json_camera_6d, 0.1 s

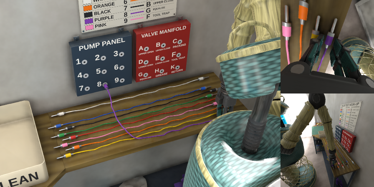R 390 101 1738, 4 76 65, 36 60 -72, 28. Base. Camera 2007, 1 -77 -64
{"arm": {"position": [0.390, 0.101, 1.738], "rotation": [0.932, -0.262, 0.249, 0.360, 0.598, -0.716], "gripper": 0.028}, "base": [0.000, 0.000, 0.000]}

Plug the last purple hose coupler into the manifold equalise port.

{"arm": {"position": [0.389, 0.102, 1.737], "rotation": [0.932, -0.262, 0.250, 0.360, 0.598, -0.716], "gripper": 0.000}, "base": [0.000, 0.000, 0.000]}
